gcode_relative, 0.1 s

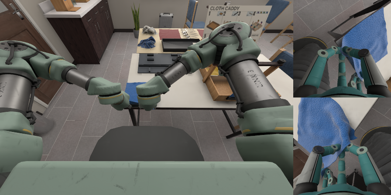R 400 -5 42, 39 0 -92, -92 1 -39, 0, tips 0 -11 144, 5 2 142, -5 2 141. L 402 126 42, 39 0 -92, 92 0 39, 0, tips 0 9 145, 5 -3 144, -6 -4 145. Base. Head 0 54. Camera 99 1 526, 58 0 -81, 0 -100 0

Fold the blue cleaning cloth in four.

T1 G91 G1 X-0.2 Y-0.1 Z-3.9 A0.0 B0.0 C0.0 S4.3
T2 G91 G1 X-0.6 Y0.0 Z-3.3 A0.0 B0.0 C0.0 S15.1
